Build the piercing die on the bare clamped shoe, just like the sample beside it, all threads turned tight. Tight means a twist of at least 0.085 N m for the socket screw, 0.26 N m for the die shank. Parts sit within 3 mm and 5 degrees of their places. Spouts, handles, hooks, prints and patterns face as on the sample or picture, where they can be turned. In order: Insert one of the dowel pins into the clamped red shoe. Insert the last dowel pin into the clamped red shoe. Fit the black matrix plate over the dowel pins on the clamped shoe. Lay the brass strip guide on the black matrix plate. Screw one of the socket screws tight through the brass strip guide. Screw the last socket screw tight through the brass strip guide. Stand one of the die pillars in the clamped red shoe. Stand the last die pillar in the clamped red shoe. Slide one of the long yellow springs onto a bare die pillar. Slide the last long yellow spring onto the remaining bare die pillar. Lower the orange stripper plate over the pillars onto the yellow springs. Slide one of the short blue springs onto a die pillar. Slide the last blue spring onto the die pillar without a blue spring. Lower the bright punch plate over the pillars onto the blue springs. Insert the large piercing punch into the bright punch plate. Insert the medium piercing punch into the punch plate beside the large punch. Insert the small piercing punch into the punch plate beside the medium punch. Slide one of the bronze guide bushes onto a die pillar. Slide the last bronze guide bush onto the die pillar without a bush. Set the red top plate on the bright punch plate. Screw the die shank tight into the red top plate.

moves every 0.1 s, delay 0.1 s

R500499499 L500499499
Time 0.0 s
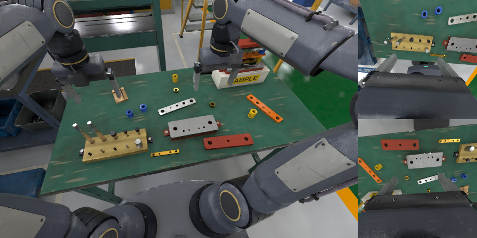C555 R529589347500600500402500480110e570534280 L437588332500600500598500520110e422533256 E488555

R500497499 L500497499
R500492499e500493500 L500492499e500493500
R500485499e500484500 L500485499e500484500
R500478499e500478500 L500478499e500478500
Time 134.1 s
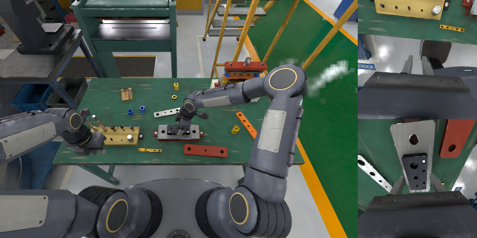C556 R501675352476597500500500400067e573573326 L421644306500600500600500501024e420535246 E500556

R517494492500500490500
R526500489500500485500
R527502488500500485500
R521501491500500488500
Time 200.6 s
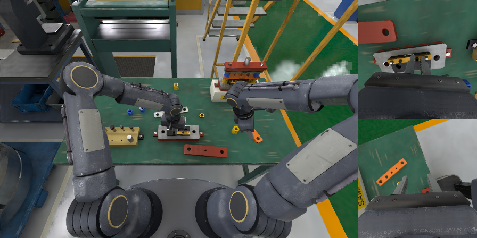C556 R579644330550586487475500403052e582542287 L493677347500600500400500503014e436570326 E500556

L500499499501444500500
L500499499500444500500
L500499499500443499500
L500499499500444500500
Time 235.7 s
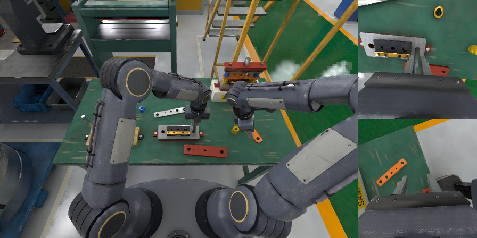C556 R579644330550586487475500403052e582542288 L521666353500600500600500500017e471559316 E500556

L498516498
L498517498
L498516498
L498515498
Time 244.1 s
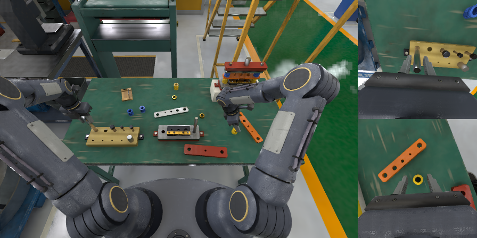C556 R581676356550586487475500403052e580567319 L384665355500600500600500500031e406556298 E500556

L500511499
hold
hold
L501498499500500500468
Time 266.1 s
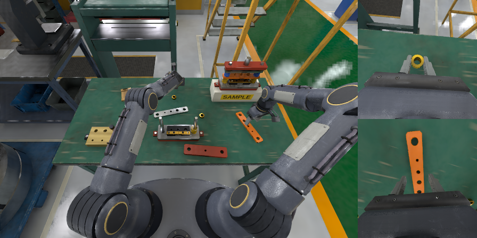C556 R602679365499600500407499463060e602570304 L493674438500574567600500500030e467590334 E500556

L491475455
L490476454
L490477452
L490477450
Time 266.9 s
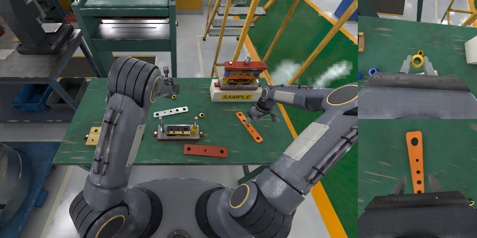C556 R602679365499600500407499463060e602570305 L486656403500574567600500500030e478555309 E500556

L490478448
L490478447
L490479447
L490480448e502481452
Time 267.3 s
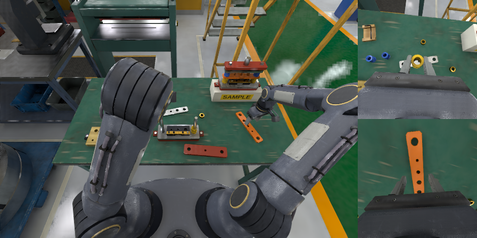C556 R602679365499600500407499463060e602570305 L482645379500574567600500500030e484542284 E500556

L490483448e501484451
L491488452e501489455
L493496463e507497467
L495503477e515504482
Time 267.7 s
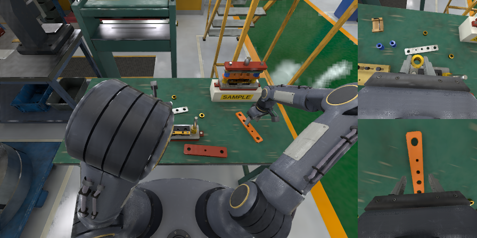C556 R602680365499600500407499463060e602570305 L478640358500575567600500500030e485538266 E500556

L497504491e514506494
Le506503498
L499500499
hold
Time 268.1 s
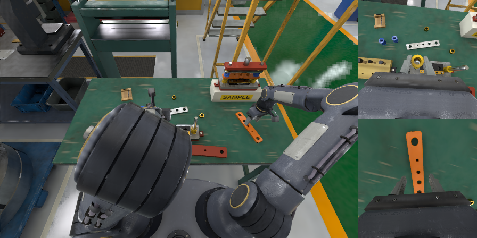C556 R602680365499600500407499463060e602570305 L478641355500575567600500500030e489539264 E500556

hold
hold
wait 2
L499500499
hold
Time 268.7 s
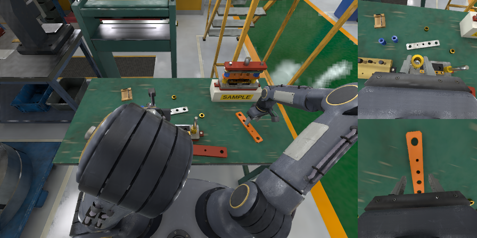C556 R602680365500600500407500463060e602570305 L478641355500575567600500500030e489539264 E500556

hold
hold
L499503499
L499507499
L499508499
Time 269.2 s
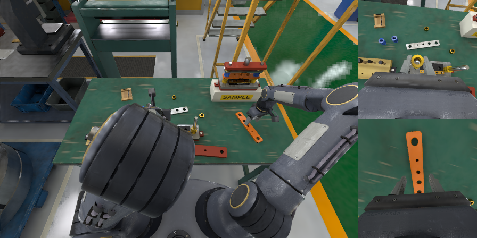C556 R602680365500600500407500463060e602570305 L478642355500575567600500500030e490540264 E500556

L499507499
L499504499
hold
hold
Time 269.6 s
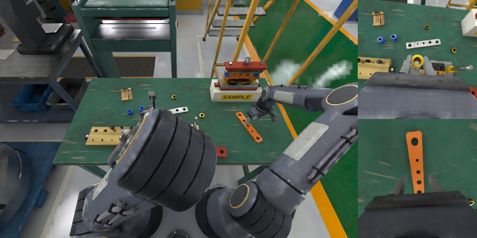C556 R602680365500600500407499463060e602570305 L478645355500575567600500500030e496544266 E500556

L499505499
L499513499
L499523499
L499529499
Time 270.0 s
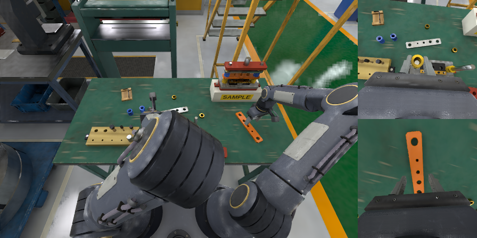C556 R602680365500600500407500463060e602570305 L478649355500575567600500500030e504550268 E500556

L498536498e540545517
L498538498e536549517
L498539498e532550516
L499538499e525547515
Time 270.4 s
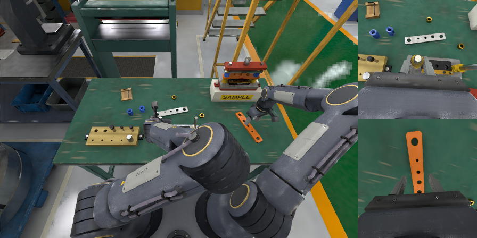C556 R602680365500600500407500463060e602570305 L477662355500574567600500500030e516564273 E500556

L499531499e518539511
L499525499e512531508
L500516499e507520505
L499511499e505513503
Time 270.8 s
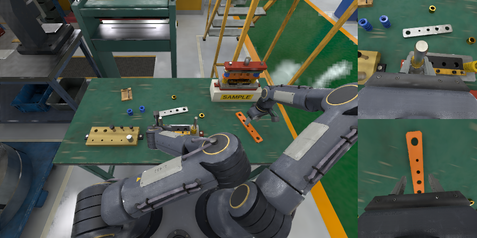C556 R602680365500600500407500463060e602570305 L477675355500575567600500500030e524581278 E500556

Le502506502
R499499499 L499502498
hold
hold
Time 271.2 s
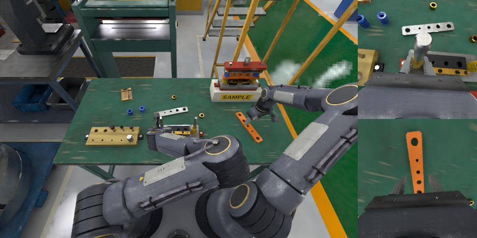C556 R601680365500600500407500463060e602570305 L477678355500574567600500500030e525585279 E500556

L499499499500500500500
hold
hold
hold
L499500499500500500513
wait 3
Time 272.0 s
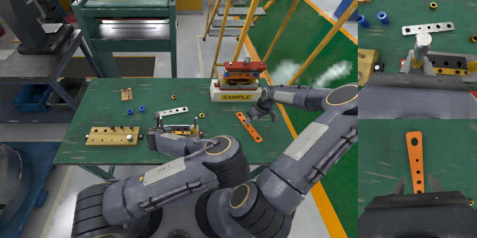C556 R601680365500600500407500463060e602570305 L477678355500574567600500500030e525585278 E500556

hold
hold
R499501499 L499496499
R499506499 L499490499
R499513498 L499481499
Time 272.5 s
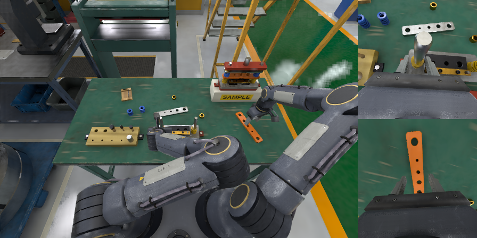C556 R601680365500600500407499463060e602570305 L477678355500574567600500500043e525584278 E500556

R500520498 L499471499e485463493
R500523497 L499462499499500500500e478453489
R499519498 L499459500
R499512499501500499460 L498458501499501500500
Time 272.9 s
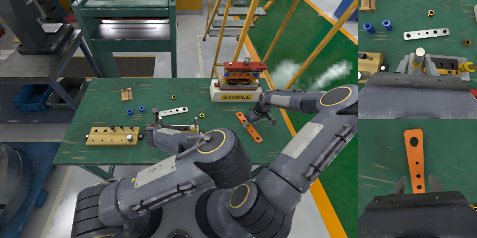C556 R602689364499600500407499463060e603576309 L477665354500575566600500500043e516565274 E500556

R499504500501500499460 L496458501499502500500
R499500499500500500460 L495459502499502500500
L494467503498502500500e444457494
R499499499500500500460 L493474503497502500500e440464499
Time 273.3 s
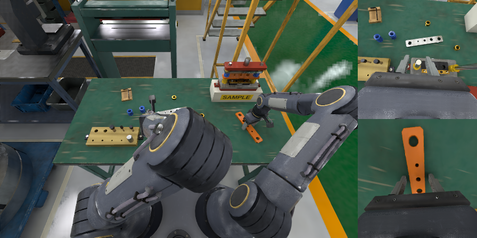C556 R602691365500600500407500463050e603577309 L476648355501576565600500498043e494543270 E500556

R499499499500500500460 L492479503497503500500e424466506
R499499499500500500490 L491486504496504500500e407472519
R499499499500500500490 L489493507496505500500e404484527
R499499499500500500490 L487497509496505500500e422497525
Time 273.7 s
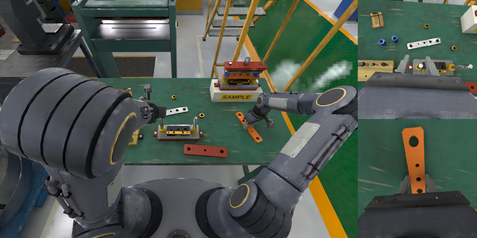C556 R602691365500600500407500463040e603576309 L473641357504580560600500493043e460532276 E500556

L485499510495506501509e438504521
L481508510493508501500e452509524
L478517512491510501500e459514528
L474523515490511502500e462519532
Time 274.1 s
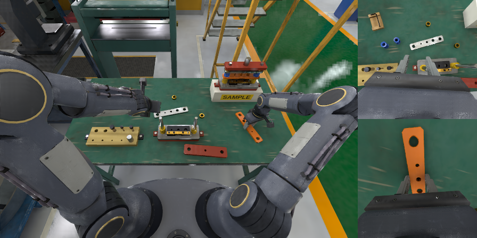C556 R602691364500600500407500463040e603577309 L467643362508584553599501483052e438535285 E500556

L471526516489513502500e462524533
L469528517488514503500e462528534
L467529518488515504500
L466529519488515505500
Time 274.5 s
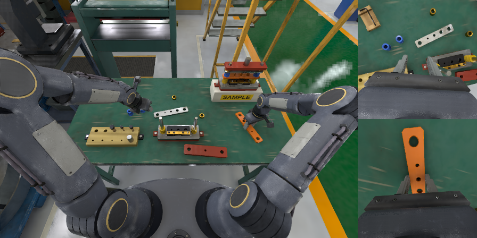C556 R602691364500600500407500463040e604576309 L457652368513591539595500468052e427542295 E500556

L465529520488514506500
L465528520489514506500
L465528520489515507500
L464528519489515508500
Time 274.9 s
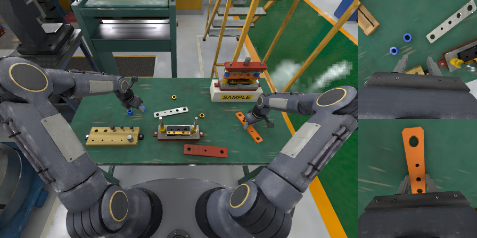C556 R602691364500600500407500463040e604576309 L443664377512597520586500450052e416557308 E500556

L465528519490514508500
L468525517492512508500
L476518513494509506500
L485510508496506504500
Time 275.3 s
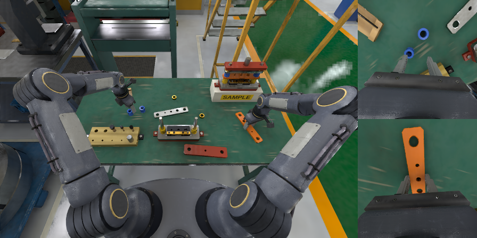C556 R602691364500600500407500463040e604576309 L429676385504600503575499433052e415572319 E500556

L493504504
hold
L500499499501500501500
hold
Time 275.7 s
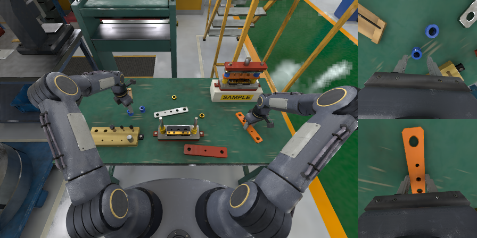C556 R602691364500600500407500463040e604576309 L425679387501600499571499429052e415577322 E500556

hold
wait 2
R501499500
hold
hold
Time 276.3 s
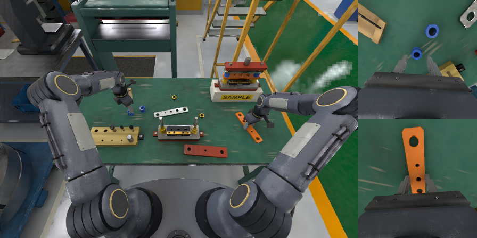C556 R602691364500600500407500463040e604576309 L425679387500600500571500429052e415576322 E500556

hold
R499491499
R497482498500501500500
R491469498501505499500
R483460497500509500500
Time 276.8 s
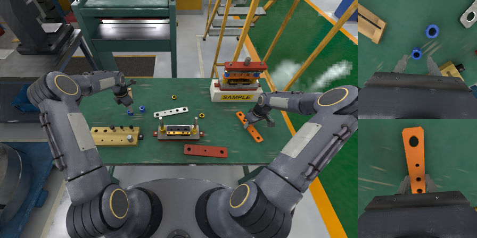C556 R601687364500600500407500464040e602572307 L425679387500600500571500429052e415576322 E500556

R474458497500513500500
R467462496500517500500
R461466495500520500500
R458467495500523500500
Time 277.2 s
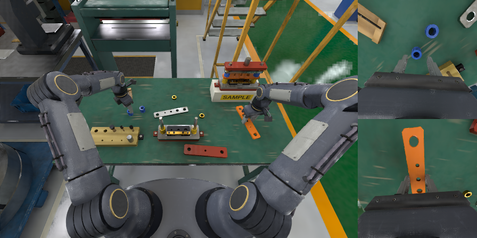C556 R592674363500600500402500481040e597563304 L425678387500600500571500429052e415576322 E500556

R456470494500524500500
R453472494500525500500
R449472493500527500500e477483496
R449473493500528500500
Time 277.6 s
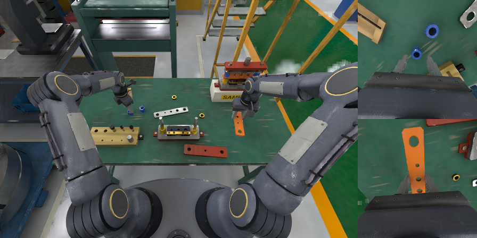C556 R574662361500600500401500515040e586553302 L425679387500600500571500429052e415576322 E500556

R449474493500528501500
R448474493500528501500
R449474493500527500500
R449474493501527500500
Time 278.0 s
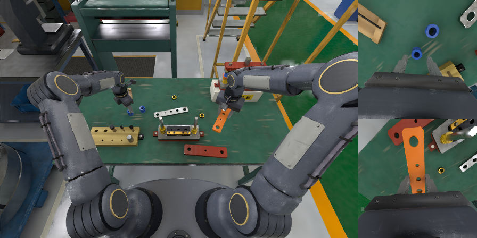C556 R550651358500600500418500557040e574545299 L425679387500600500571500429052e416576322 E500556

R448474493501528500500
R449475493500528500500
R449477493500528501500
R447479493500530501500
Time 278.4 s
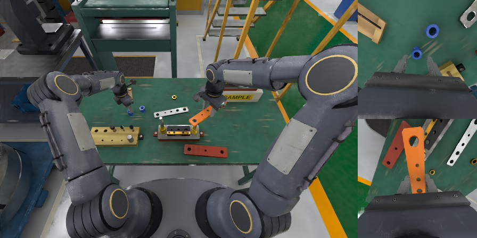C556 R532642356501600500442500582040e566542298 L425679387500600500571500429052e416576322 E500556

R445485493500530500500
R445493493500530500500
R454508494500525500500
R467520495501519500500e475510514
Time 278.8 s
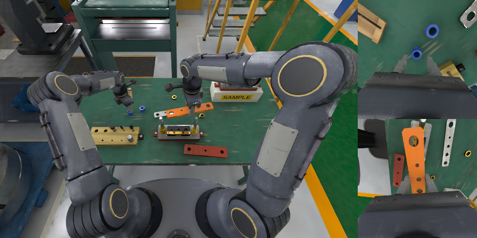C556 R507637353501600500487500599040e549542300 L425679387500600500571500429052e416576322 E500556

R483524497501511501500e484510514
R494520498
R500510499500501501500
hold
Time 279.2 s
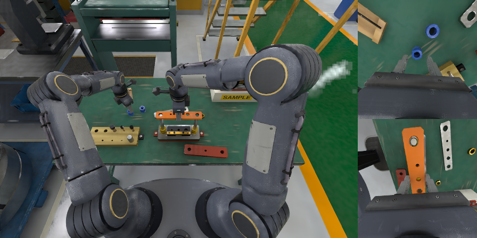C556 R500647352500600500500500600040e544545304 L425679387500600500571500429052e416576322 E500556

hold
R502497499
hold
hold
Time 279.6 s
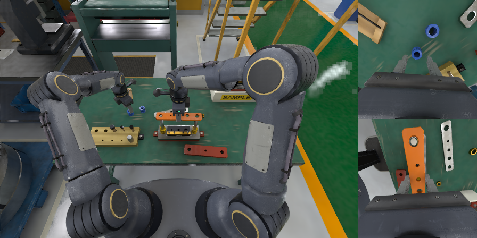C556 R500648352500600500500500600040e544545304 L425679387500600500571500429052e416576322 E500556

hold
R502498499
hold
hold
hold
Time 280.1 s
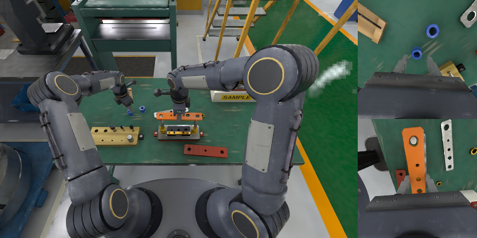C556 R500648352500600500500500600040e544545304 L425679387500600500571500429052e416576322 E500556

R500501498
R499506498
R499510498
R500512499
R501518498
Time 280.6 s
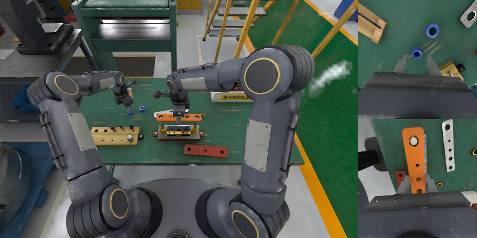C556 R500651352500600500500500600040e543546306 L425679387500600500571500429052e416576322 E500556

R501525499
R501532499
R501535499
R501530498
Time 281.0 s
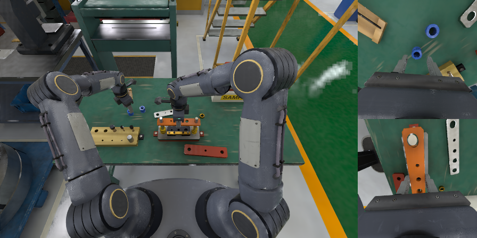C556 R500662352500600500500500600040e540550310 L425679387500600500571500429052e416576322 E500556

R501523498
R501515499
R501509499500500500500
hold
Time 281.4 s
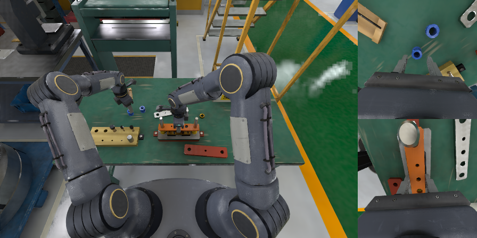C556 R500674352500600500500500600040e536556315 L425679387500600500571500429052e416576322 E500556

hold
hold
R501498499
hold
hold
hold
R501497499
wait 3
R501499499500500500511
hold
